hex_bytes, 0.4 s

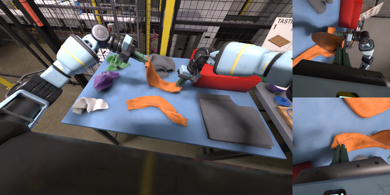R 200 444 415, -30 95 5, -95 -31 2, 2. L -6 285 431, 88 47 -8, 46 -87 -17, 3. Base. Head 8 54. Camera 498, 0 81 58, 100 0 0

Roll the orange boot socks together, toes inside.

84A8386644F2792752FEE7EB6A67257D17DB890FFD800800800800800
